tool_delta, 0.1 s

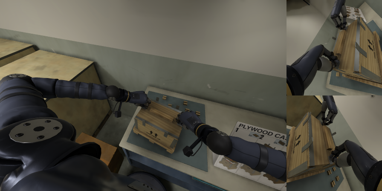R 199 517 274, 5 93 37, -47 -31 83, 0, tips 13 45 122, 24 52 124, 6 52 126, -10 41 60, -21 40 55. L 12 518 381, 30 93 24, -95 31 -2, 0, tips 12 -45 122, 24 -50 125, 6 -53 125, -10 -41 61, -22 -41 55. Base. Camera 735, 0 74 67, 100 0 0

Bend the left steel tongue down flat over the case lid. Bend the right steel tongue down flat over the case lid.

R501499510501501500500t507535478i496482491m497479486r499501498l500501500 L500503509499501500500t508465479i494519491m498520488r500499498l501500498 B500500500
